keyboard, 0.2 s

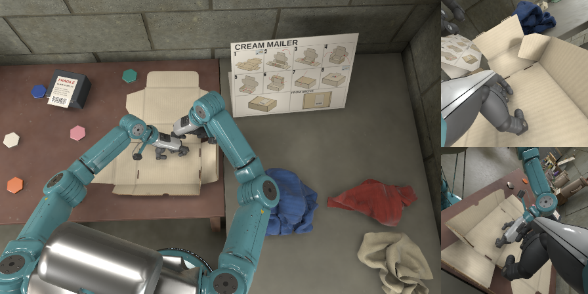R -93 1222 448, 22 98 -1, -98 22 3, 22, tips 16 21 106, 17 73 108, 6 44 74. L -174 1376 427, 1 97 -25, -98 -4 -17, 25, tips 16 -19 106, 16 -75 108, 6 -43 73. Base. Camera 1384, 0 95 32, 100 0 0

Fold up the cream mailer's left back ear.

R> a16 f7 w8 e3 j1 z4 thumb 0 -3 1 index 0 3 0 L> a16 r10 w14 i3 q1 l1
